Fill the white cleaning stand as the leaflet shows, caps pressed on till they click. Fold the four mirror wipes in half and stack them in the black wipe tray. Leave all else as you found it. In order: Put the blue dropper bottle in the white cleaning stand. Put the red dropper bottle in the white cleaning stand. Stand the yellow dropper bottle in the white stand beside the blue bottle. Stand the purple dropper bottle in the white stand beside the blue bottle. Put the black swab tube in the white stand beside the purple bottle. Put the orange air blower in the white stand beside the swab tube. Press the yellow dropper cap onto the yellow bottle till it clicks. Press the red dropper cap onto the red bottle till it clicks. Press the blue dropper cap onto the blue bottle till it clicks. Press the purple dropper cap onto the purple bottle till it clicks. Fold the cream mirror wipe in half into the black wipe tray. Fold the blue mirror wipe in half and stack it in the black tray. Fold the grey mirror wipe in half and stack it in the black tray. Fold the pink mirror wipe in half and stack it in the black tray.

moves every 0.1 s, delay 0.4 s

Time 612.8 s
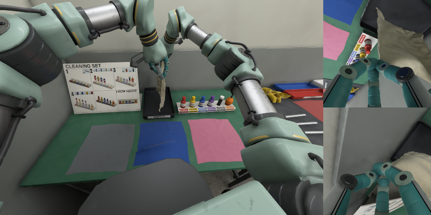C544 R494559418468579553498555417000t500499645i510495648m506509645e557537337 L498558363526593524411513544000t500504648i507498648m500493645e436516296 E483543

R478502496 L478502496498500501500
R479503496 L479503497
R484505497 L484505497499500501500
R490506497 L490506498
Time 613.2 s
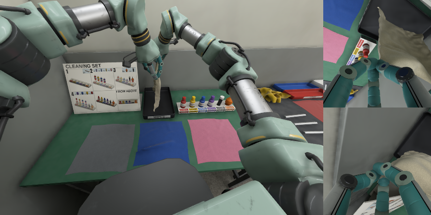C544 R487559417467578553498556417000t500499645i510495648m506509645e552537338 L491559363525594524411513544000t500504648i507498648m500493645e430515295 E483543

R498509498500500499500 L498510498
R505512498 L505513498
R509515499500500498500 L509515499
R511515499 L511515499
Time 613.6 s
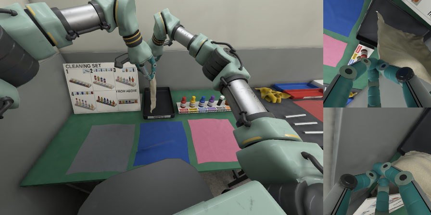C544 R481561416468578553498556417000t500499645i510495648m506509645e548537338 L484560362524594522411512544000t500504648i507498648m500493645e426516294 E483543

R511515499e506514503 L511515499
R512514499499501499500e505513502 L511515499
R512513499499501498500e504512501 L512513499500500500500
R512513499499500498500 L512513499
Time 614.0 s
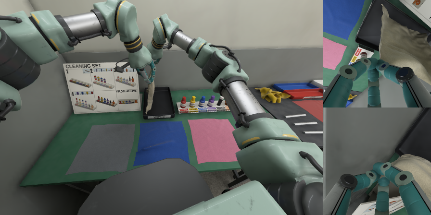C544 R482566416469579553498556417000t500499645i510495648m506509645e551540338 L486565362524595522411512544000t500504648i507498648m500493645e426519296 E483543

R512512499499500498500 L512512499
R513511499 L512512499
R512512499499500499500 L513512499
R512512499499500498500 L512512499
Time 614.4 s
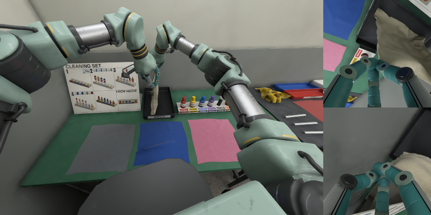C544 R487572417471580553499555416000t500499645i510495648m506509645e554544339 L490571362524595522411512544000t500504648i507498648m500493645e429522298 E483543

R512512499498500498500 L513513499
R512512499 L512513499
R512512499498500498500 L512513499
R512512499 L512512499
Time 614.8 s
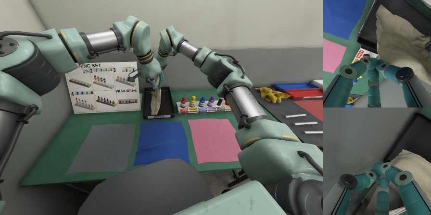C544 R491576417472581552500554416000t500499645i510495648m506509645e557547339 L495575363524595522411512544000t500504648i507498648m500493645e432524299 E483543

R512512500498501498500 L512512499
R512512500 L512513499
R512512499498500498500 L512513499500500501500
R512512499499500498500 L512513499
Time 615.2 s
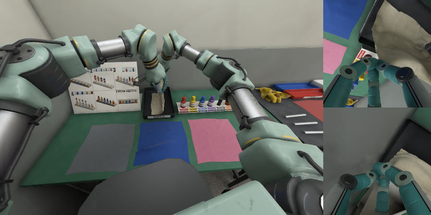C544 R496581417474583550501552414000t500499645i510495648m506509645e560549339 L499580363524595522411512544000t500504648i507498648m500493645e435527301 E483543

R512513499498500498500 L512512499
R512513499498501498500 L511512499
R510511499 L510511499
R508509499499500498500 L508510499
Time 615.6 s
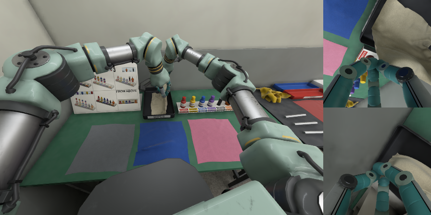C544 R500586418476584548501550413000t500499645i510495648m506509645e562551339 L504585363523595522411512544000t500504648i507498648m500493645e439530302 E483543

R506506499 L507507499
R505504498 L504505499
L502502499
L500500498
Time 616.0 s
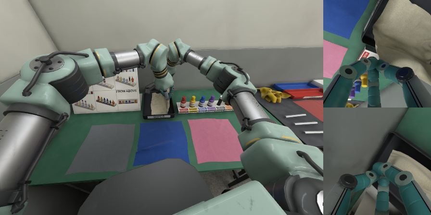C544 R506590419478586547501548412000t500499645i510495648m506509645e566552339 L509589365523595521411511544000t500504648i507498648m500493645e443532305 E483543

hold
hold
hold
hold
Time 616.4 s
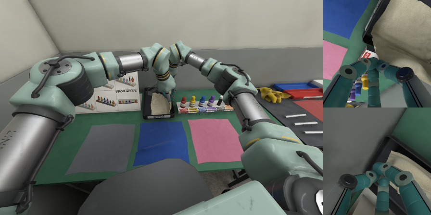C544 R508592419479586546502548412000t500499645i510495648m506509645e566552339 L511591365523595521411511544000t500504648i507498648m500493645e445533305 E483543

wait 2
R497499499500499499500 L497499498500501500500
R495500499 L494500498500503501500
R492502498501498498500 L491502498500505501500
R489503498501496498500 L488504498501507502500
R487504497501495497500 L486506498501508502500
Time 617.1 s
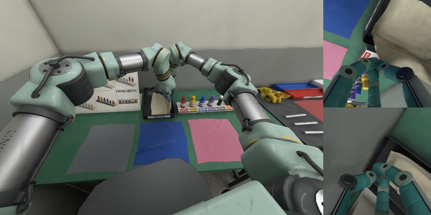C544 R508592419479586546502548412000t500499645i510495648m506509645e566552339 L511591365523595522411511544000t500504648i507498648m500493645e445533305 E483543

R486505498501495497500 L485506498501509502500
R487506498502495497500 L485507498500510502500
R487507498502495497500 L485507498500510502500
R487507498501495497500 L486509498500509502500
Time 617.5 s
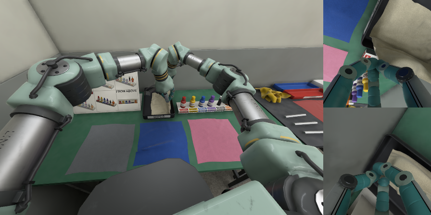C544 R505593419479586546506548413000t500499645i510495648m506509645e563553340 L508592365523595520414510550000t500504648i507498648m500493645e442534305 E483543

R488508498501495497500 L486509499501509502500
R488509498501495497500 L486510499501509502500
R488510497501495497500 L487510499501509502500
R488510498501495497500 L488511498500509502500m525522474
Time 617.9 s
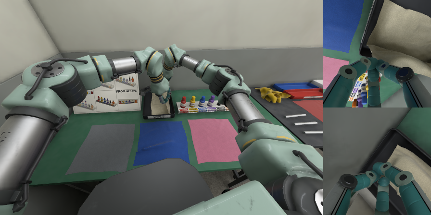C544 R499597418479586546514549414000t500499645i510495648m506509645e558555339 L501596364522596518420507559000t500504648i507498648m500493645e437536304 E483543

R488511498501495497500 L488511498500508502500
R488512498500495497500 L488512498500508502500
R489513498500495497500 L488512499500508502500
R490513497501495497500 L489513499500509502500
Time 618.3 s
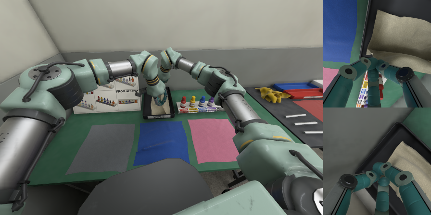C544 R495601418480587546521549416000t500499645i510495648m506509645e555556339 L497601364522596517427505568000t500504648i507498648m500492645e434539304 E483543

R490513497501495497500 L489512499500509502500
R491513497501495497500 L489513499500509502500
R491513498501495497500 L490513499500508501500
R491513498501495497500 L490513499500508501500
